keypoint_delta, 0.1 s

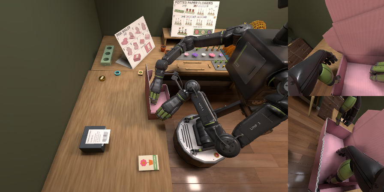R 106 736 598, -2 100 0, -30 -1 -95, 91, tips 16 -1 125, 21 106 124, 4 104 126, -12 107 122, -28 103 103. L 120 665 430, -26 96 11, 74 13 66, 50, tips 8 -18 124, 21 -84 125, 4 -84 126, -13 -84 122, -27 -86 110. Base. Camera 1533, 2 77 63, 100 -2 0

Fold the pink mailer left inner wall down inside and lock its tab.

R501518506506498509504502500t498494498i500500500m499505500r500500500l500501499 L484488499534502486525511513t499499500i501500501m500500500r500501500 B500500500
